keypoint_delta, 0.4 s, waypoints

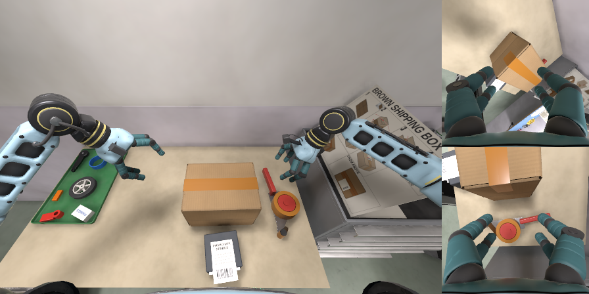R 226 484 316, -35 93 -6, 5 8 100, 70, tips 18 -43 131, 19 43 131, -19 43 131, -19 -43 131. L -212 389 275, 44 89 14, 58 -40 71, 69, tips 18 42 131, 19 -43 131, -19 -42 131, -19 43 131. Base. Head 0 50. Camera 730, 0 76 65, 100 0 0

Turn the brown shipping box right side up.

R504504468425476559543507512i500500500m500500500r500500500 L504560493516500473454508559t500500500i500500500m500500500r500500500 B500500500
